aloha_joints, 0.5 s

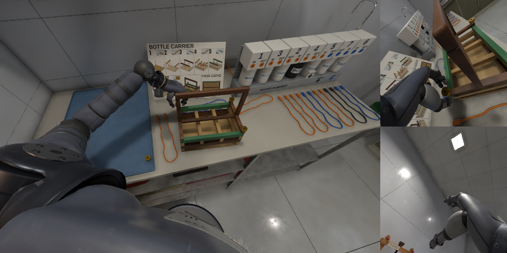R joints 137 20 -66 101 22 -77 70, 418 18 907, 98 20 -2, 1 5 100, 96, tips 15 -12 123, 21 106 124, 4 106 125, -13 107 122, -28 104 102. L joints 26 49 -20 103 68 -72 -20, 531 283 140, 1 0 -100, -73 69 0, 33, tips 15 -23 125, 24 -71 125, 6 -71 125, -10 -42 63, -22 -40 58. Torso joints 743. Base. Head 25 55. Camera 116 30 643, 52 24 -82, 42 -91 0
[0.449, 0.856, -0.346, 1.791, 1.185, -1.262, -0.349, 0.34, 0.015, -0.023, 0.125, 0.024, -0.071, 0.125, 0.006, -0.071, 0.125, -0.010, -0.042, 0.063, -0.022, -0.040, 0.058, 2.394, 0.347, -1.160, 1.762, 0.386, -1.345, 1.213, 1.00, 0.015, -0.012, 0.123, 0.021, 0.106, 0.124, 0.004, 0.106, 0.125, -0.013, 0.107, 0.122, -0.028, 0.104, 0.102, 0.743, 0.000, 0.000, 0.000, 0.429, 0.961]

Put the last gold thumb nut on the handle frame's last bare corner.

[0.492, 0.870, -0.337, 1.817, 1.208, -1.312, -0.316, 0.34, 0.015, -0.023, 0.125, 0.024, -0.071, 0.125, 0.006, -0.071, 0.125, -0.010, -0.041, 0.066, -0.021, -0.039, 0.060, 2.394, 0.347, -1.160, 1.762, 0.386, -1.345, 1.213, 1.00, 0.015, -0.012, 0.123, 0.021, 0.106, 0.124, 0.004, 0.106, 0.125, -0.013, 0.107, 0.122, -0.028, 0.104, 0.102, 0.743, 0.000, 0.000, 0.000, 0.431, 0.959]
